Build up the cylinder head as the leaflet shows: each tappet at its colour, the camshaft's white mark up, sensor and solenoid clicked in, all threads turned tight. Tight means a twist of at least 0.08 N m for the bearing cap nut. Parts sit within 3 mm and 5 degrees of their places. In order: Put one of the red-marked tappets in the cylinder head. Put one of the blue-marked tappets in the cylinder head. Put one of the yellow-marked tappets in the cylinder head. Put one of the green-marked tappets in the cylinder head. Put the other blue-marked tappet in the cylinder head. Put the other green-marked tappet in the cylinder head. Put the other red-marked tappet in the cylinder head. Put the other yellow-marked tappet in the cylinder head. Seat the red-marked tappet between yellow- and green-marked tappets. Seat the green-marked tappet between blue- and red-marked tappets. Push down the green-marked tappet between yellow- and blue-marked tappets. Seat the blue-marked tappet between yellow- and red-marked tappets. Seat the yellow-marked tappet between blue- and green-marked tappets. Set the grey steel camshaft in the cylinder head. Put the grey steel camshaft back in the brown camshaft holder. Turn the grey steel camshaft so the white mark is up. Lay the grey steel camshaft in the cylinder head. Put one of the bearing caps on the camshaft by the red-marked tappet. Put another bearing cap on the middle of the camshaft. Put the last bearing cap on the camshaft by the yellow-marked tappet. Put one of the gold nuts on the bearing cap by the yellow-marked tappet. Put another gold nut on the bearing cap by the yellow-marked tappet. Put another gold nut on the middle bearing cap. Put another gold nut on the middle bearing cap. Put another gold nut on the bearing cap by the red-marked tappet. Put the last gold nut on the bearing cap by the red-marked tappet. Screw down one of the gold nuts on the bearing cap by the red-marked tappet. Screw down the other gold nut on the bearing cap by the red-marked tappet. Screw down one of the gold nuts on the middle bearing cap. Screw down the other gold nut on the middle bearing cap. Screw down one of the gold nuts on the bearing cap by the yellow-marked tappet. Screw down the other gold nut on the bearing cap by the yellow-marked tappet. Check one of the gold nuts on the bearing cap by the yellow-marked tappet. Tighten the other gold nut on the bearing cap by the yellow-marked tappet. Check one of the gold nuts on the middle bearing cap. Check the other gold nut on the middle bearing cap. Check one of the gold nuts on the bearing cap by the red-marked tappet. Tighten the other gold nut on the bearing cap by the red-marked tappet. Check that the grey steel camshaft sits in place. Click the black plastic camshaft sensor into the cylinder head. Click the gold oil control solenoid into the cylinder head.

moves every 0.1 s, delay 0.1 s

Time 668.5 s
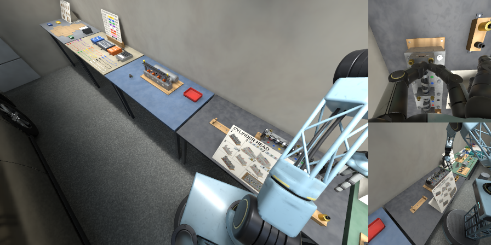C555 R706685300500600499431499428000t500485677i530616664m500503676r470617664e614546319

Rt500512495i500498501m500489495
R500500500500500500500t500509496i500492505m500493497r500492505
R500500500500495500500t500504498i500492505m500499500r500492505
R501500501500489500500i500494504m500501500
R501500501500484500500t500504498i500499501r500499501
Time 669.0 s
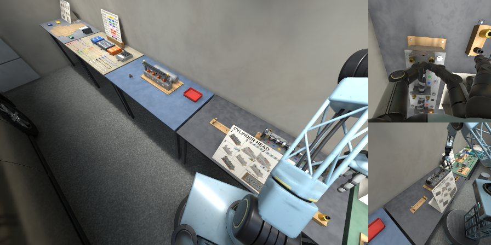C555 R706685300500600500437500423000t500485677i530609669m500504677r470608669e615545318

R501500501500483500500i500502499r500502499
R501500501500483500500t500503498
R501500501500483500500i500502499r500502499
R501500501500483499500i500502499
R500500501500483499500r500501499
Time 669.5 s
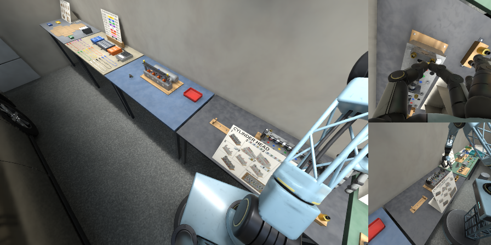C555 R706685301500600500464500407000t500485676i530609669m500505677r470609669e617543314

R500501501500483500500
R501501501500483500500
R502500502500475500500
R502499502500462500500
R502500502500454500500
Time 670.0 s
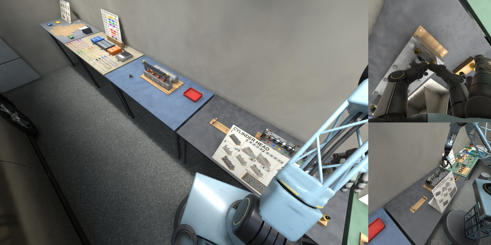C555 R707685302500600500501500400000t500485676i530610668m500505677r470610668e619540309

R502501502500452500500
R502500502500452500500
R502499502500451500500
R502500502500450500500
R502500502500450500500
